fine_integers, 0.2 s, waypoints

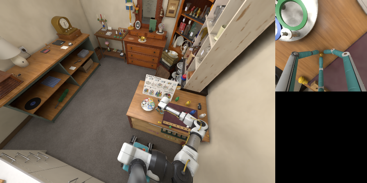R 565 -83 813, 0 0 -100, 29 -96 0, 22, tips 0 -16 199, 15 9 199, -16 9 199. Base. Camera 46 19 1972, 51 20 -84, 37 -93 0
56482,-8280,81348,31048,4594,-35,2167,0,-1635,19941,1526,871,19913,-1552,869,19940,0,0,0

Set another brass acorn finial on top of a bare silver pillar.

56547,-8290,81328,31045,4591,-44,1333,0,-1127,19941,1233,727,19914,-1146,667,19941,1,15,0
